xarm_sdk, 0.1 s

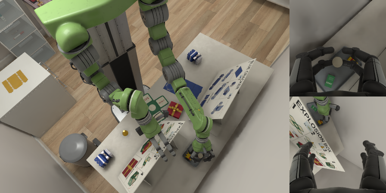R 571 -140 368, 57 7 -82, 81 -17 56, 126, tips 18 -74 147, 18 74 147, -18 74 147, -18 -74 147. L 711 14 66, 45 -27 -85, -52 -86 0, 16, tips 18 16 131, 18 -16 131, -18 -18 132, -18 17 131. Base. Camera 715 -243 1183, -40 19 -90, 59 81 -9
right.set_servo_cartesian([570.7, -140.2, 368.4, 145.6, -8.6, 84.2])
right.set_gripper_position(850)
right.move_thumb(18.4, -73.9, 146.7)
right.move_index(18.4, 73.7, 146.7)
right.move_middle(-18.4, 73.7, 146.7)
right.move_ring(-18.4, -73.7, 146.7)
left.set_servo_cartesian([710.6, 14.2, 66.0, -179.7, -31.4, -31.4])
left.set_gripper_position(108)
left.move_thumb(18.4, 16.3, 130.5)
left.move_index(18.4, -15.8, 130.5)
left.move_middle(-18.4, -18.2, 131.6)
left.move_ring(-18.4, 17.4, 131.4)
base.move(0.0, 0.0, 0.0)

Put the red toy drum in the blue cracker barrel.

right.set_servo_cartesian([570.6, -140.2, 368.4, 145.6, -8.6, 84.2])
right.move_index(18.4, 73.6, 146.7)
right.move_middle(-18.4, 73.6, 146.7)
right.move_ring(-18.4, -73.6, 146.7)
left.set_servo_cartesian([701.8, 24.6, 118.3, -180.3, -32.2, -32.3])
left.set_gripper_position(111)
left.move_thumb(18.4, 16.2, 130.5)
left.move_index(18.4, -16.4, 130.2)
left.move_middle(-18.4, -13.3, 129.6)
left.move_ring(-18.4, 12.0, 129.4)
base.move(0.1, 0.1, 0.0)
